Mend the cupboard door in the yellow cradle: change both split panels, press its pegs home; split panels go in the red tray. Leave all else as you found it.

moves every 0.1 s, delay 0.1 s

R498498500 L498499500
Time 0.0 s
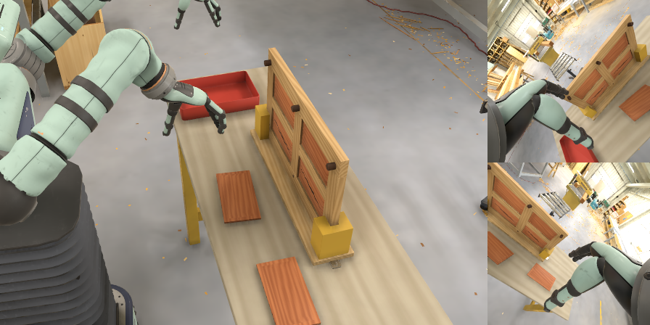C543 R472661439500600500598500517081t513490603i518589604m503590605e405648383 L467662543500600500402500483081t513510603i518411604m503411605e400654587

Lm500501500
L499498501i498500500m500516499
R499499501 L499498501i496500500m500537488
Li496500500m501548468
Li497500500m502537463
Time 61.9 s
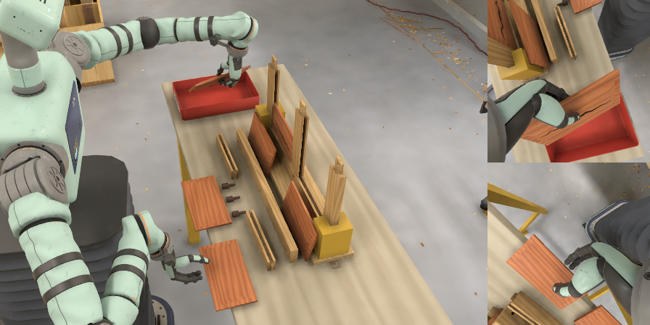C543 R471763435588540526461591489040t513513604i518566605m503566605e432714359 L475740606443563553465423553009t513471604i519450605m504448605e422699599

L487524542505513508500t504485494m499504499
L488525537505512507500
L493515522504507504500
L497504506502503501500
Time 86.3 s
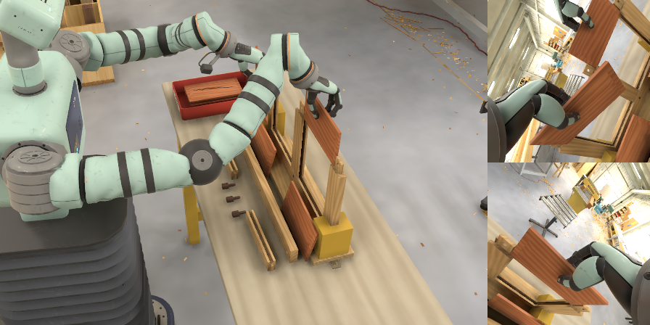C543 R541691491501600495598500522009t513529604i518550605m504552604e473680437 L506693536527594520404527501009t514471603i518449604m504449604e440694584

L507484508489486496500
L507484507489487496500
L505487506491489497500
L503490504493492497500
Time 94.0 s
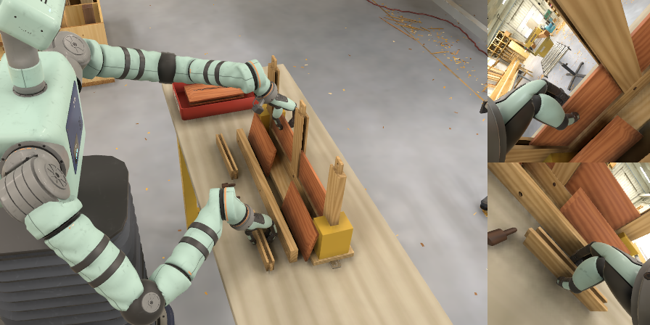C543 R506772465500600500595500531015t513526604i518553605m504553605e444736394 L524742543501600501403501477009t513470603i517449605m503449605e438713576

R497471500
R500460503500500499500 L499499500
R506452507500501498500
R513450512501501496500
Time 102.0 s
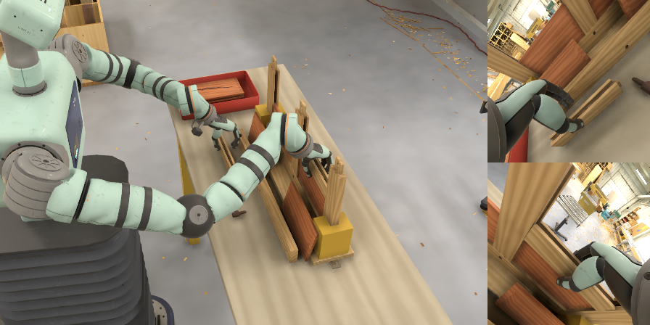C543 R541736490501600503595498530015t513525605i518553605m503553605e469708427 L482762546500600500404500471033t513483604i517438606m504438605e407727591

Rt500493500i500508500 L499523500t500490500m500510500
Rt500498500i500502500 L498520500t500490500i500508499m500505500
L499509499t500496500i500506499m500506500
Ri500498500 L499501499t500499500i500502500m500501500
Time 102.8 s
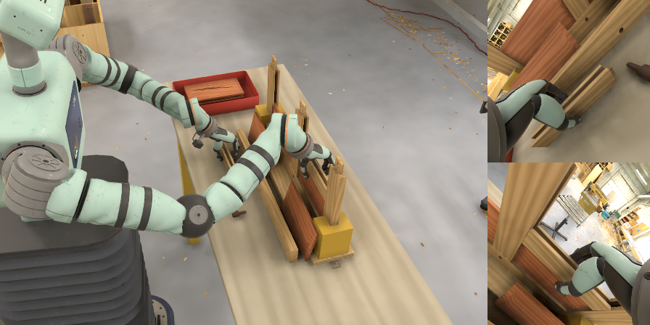C543 R541736490501600503595498530032t513517604i518562605m503562605e469709427 L482772546500600500404500471016t513475604i518447605m504446605e404731590

Li499511497m500505498
hold
hold
L498493499
L497481499
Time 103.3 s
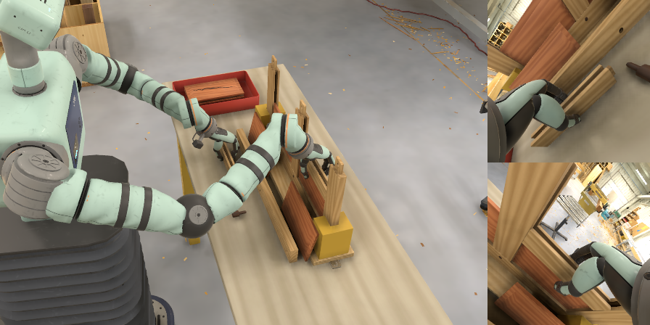C543 R541736490501600503595498530032t513517604i518562605m503562605e469709427 L482772546500600500404500471015t513474604i517447605m503447605e404731590

L499467498500500499500
L504456497501500498500
L511451496501500497500e523485501
L519451496501500497500
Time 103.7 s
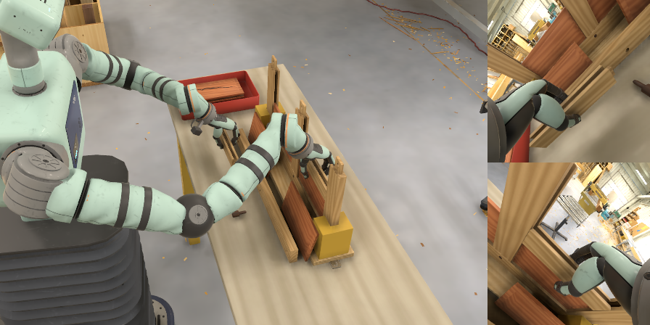C543 R541736490501600503595498530032t513517604i518562605m503562605e469709427 L483757545502600500404502471015t513474604i517447605m503447605e407728591

L524451496502500496500
L526451495502500495500
L526452495502501495500
L525452496501501494500
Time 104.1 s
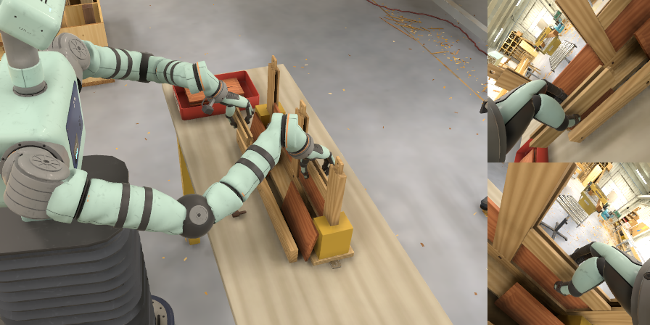C543 R541737490501600503595498530032t513517604i518562605m503562605e469709427 L496734544509600503405510471015t513474604i517447605m503447605e423718588

L524452496501500494500
L525452496502500494500
L525452495502501495500
L525452495502501495500
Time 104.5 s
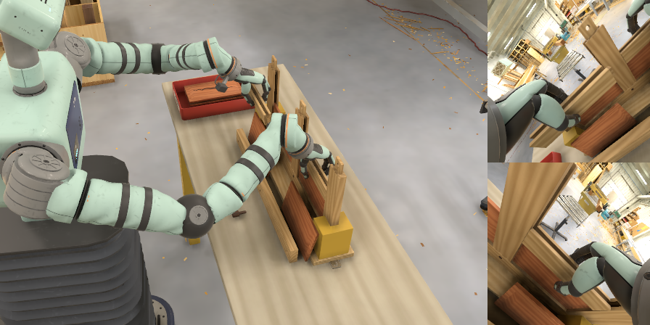C543 R541736490501600503595498530032t513517604i518562605m503562605e469709427 L508714542517598505406518472015t513474604i517447605m503447605e434708584

L523456496501500494500
L518464497501500495500
L511475498
L504487498
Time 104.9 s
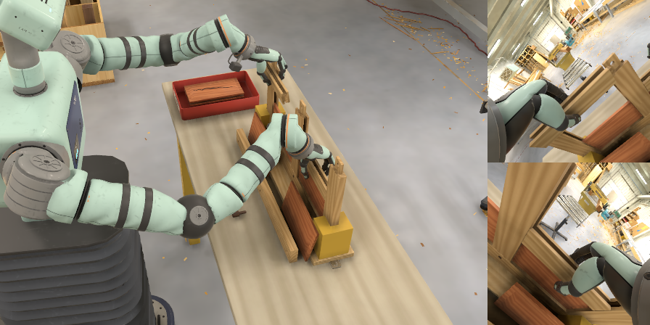C543 R541737490501600503595498530032t513517604i518562605m503562605e469709427 L516700542522597507407523473015t513474604i517447605m503447605e441701581

hold
L498498500500500499500
hold
L501499500500501498500
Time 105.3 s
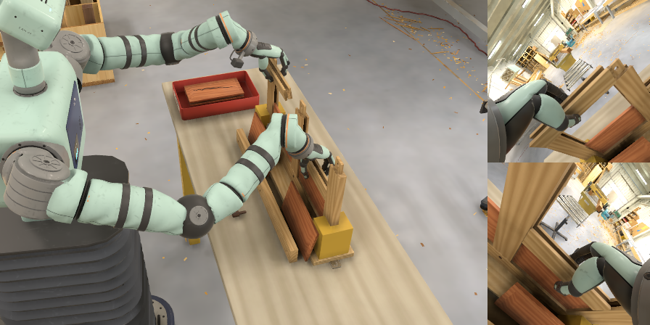C543 R541736490501600503595498530032t513517604i518562605m503562605e469709427 L517698542523597507407524473015t513474604i517447605m503447605e442699580

Rt501506499i500496499m500498499 L507500501499502497500
R498494499t500500501i500499500m500499500 L513500503498502497500t501485495i500511496
R498482499t501507499i500496499m500497499 L516501505498502498500
R496471498t500498501i500501501m500500501 L515504504500501499500
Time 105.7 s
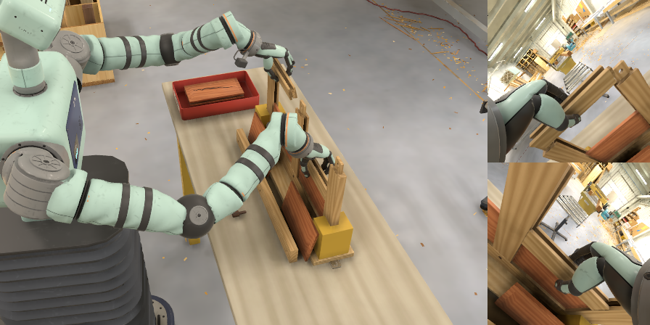C543 R541735490501600503595498530028t513519604i518560605m503560605e469709427 L521699543526596504407527475015t513474604i517447605m503447605e441700580

R489466494500500499500 L509509501503500500500
R478470489500500498500 L502512499505500501500
R466483482500501497500i500501500 L499510499
R461500477500501497500 L498506498
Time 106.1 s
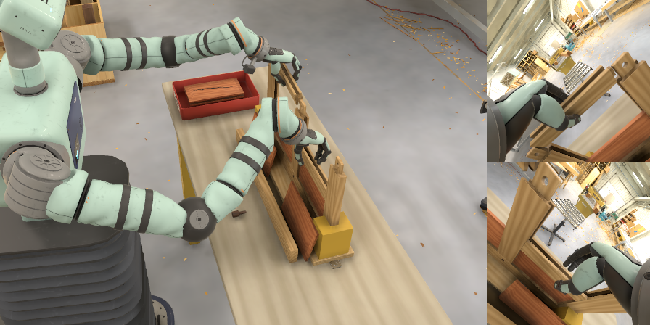C543 R534723487503600503595496530030t513518605i518560606m503560606e470707424 L525704544525596508407527476015t513474604i517447605m503447605e442701579

R469521477501501496500 L499502498
R483537480501501495500 L499500498499500499500
R499545484500501496500 L499501499497500499500
R510541488500501496500 L499502501496500499500
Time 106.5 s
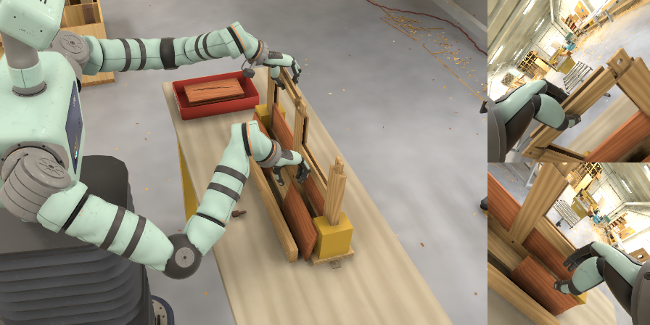C543 R524734478511599505595488528030t513518605i518561605m503560606e463720411 L525705543526596507407527476015t513474604i517447605m503447605e441702579

R515529492500501495500 L499504501497500499500
R513516494500500496500 L498504501
R506506496 L496502499
R501500498501500499500 L495500498
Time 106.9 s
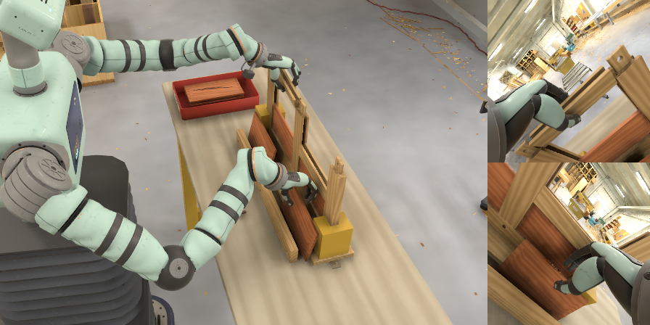C543 R530745474516599504595483528030t513518605i518561605m503560606e459725407 L525708544527596504407527475015t512474604i517447605m503446605e440704580

L495500498
L496499499499500502500
L499499500498500505500
L501499500498500508500
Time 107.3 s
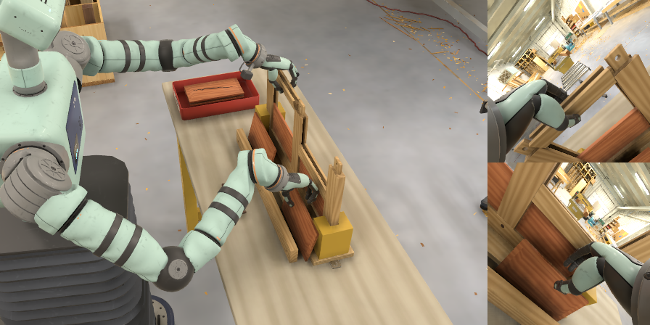C543 R531745474517598505595483528030t513518605i518561605m503560606e459725407 L524708543525597503406525475015t513474604i517447605m503446605e440705580

L502499500497500512500
L502499501496500513500
L501498500497500510500
L500498500498500507500
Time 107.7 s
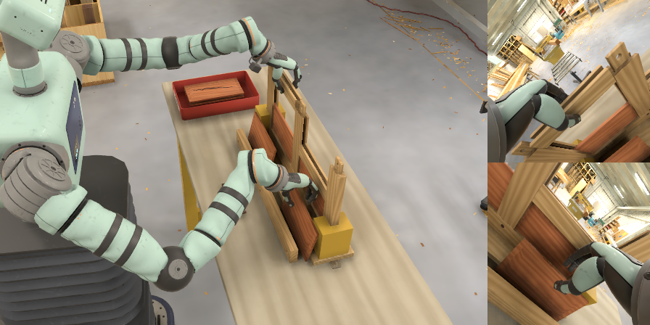C543 R531745474517598505595483528030t513518605i518561605m503560606e459725407 L525709544508600498404507474015t513474604i517447605m503446605e443701577

hold
hold
hold
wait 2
L498498500
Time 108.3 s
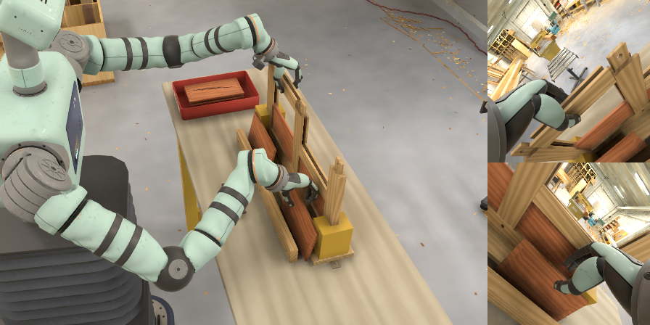C543 R531745474517598505595483528030t513518605i518561605m503560606e459725407 L525709544504600497403503474015t513474604i517447605m503446605e445699576

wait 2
L498505500501500500500
L498514500502500500500t501479493i500516494m500507498
L498525500t501478491i500517493
L499533500t501477491m500508497
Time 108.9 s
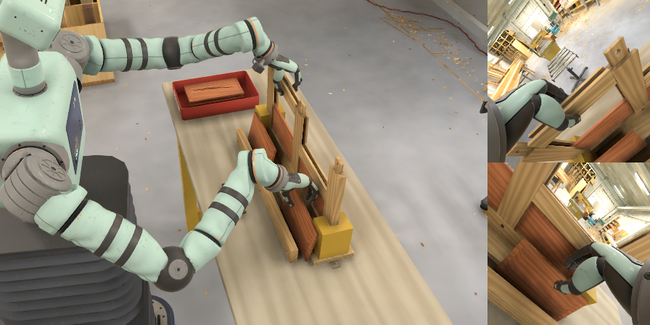C543 R531745474517598505595483528030t513518605i518561605m503560606e459725407 L525712544504600498403503474015t513474604i517447605m503447605e444701576

L499536500t501479492
L498535500t501480492i498516494m501507497
L498528500t501481493i498515495
L498521500i499514495m501506498
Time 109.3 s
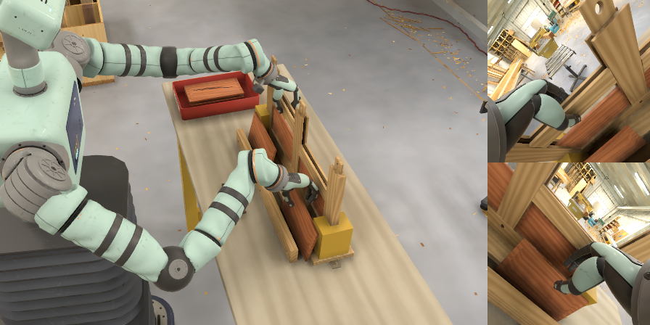C543 R531745474517598505595483528030t513518605i518561605m503560606e459725407 L525728544504600498404503474014t513474604i518447605m503447605e440709576

L498515500t500482494m500506498
L499510500t500483494i500514495
L499504500i499513495m500506498
Lt500484495m500505498
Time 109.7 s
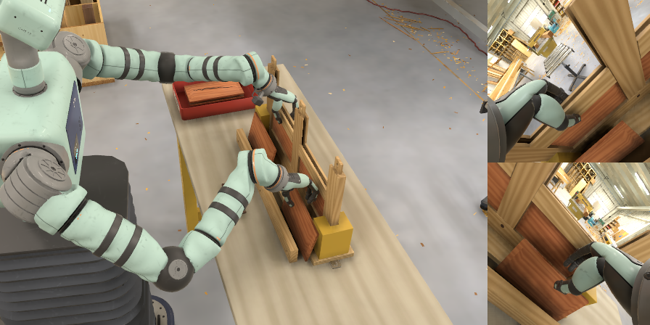C543 R531745474517598505595483528030t513518605i518561605m503560606e459725407 L525735544504600498404503474015t513474604i518447605m504447605e439713576

Lt500485495
Li500512496
R500500500 Lt500488496i500509497m500504499
R503507502500501500500 L499499500t500496499i500503499m500501500
